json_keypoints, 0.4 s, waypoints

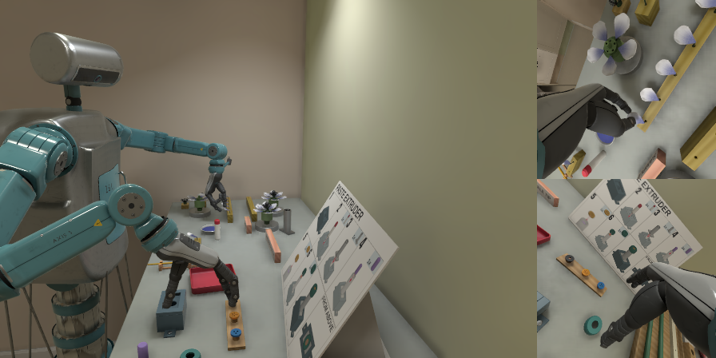R 381 -420 992, 0 0 -100, 100 0 0, 96, tips 15 -12 123, 21 106 124, 4 106 125. L 460 357 933, 53 -32 -79, 79 -15 59, 0, tips 20 -49 121, 21 -76 126, 5 -35 77. Base. Camera 408 -1007 1356, 17 96 -22, 99 -17 1
{"right": {"points": [380.8, -419.9, 1112.3, 322.8, -420.1, 992.3, 438.8, -420.0, 992.3], "thumb": [15.0, -12.0, 123.1], "index": [21.2, 105.6, 124.3], "middle": [4.0, 106.3, 125.3]}, "left": {"points": [396.7, 394.6, 1027.3, 467.9, 355.3, 938.5, 452.0, 358.2, 926.7], "thumb": [19.8, -48.7, 121.1], "index": [21.1, -76.2, 125.7], "middle": [5.3, -34.6, 76.5]}, "base": [0.0, 0.0, 0.000]}

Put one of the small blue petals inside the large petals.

{"right": {"points": [380.9, -420.0, 1112.1, 322.9, -420.1, 992.1, 438.9, -420.0, 992.1]}, "left": {"points": [407.7, 389.6, 1022.2, 479.0, 350.5, 933.4, 463.1, 353.4, 921.6], "thumb": [19.6, -48.7, 121.0], "index": [21.1, -76.3, 125.7], "middle": [5.3, -34.3, 76.8]}}
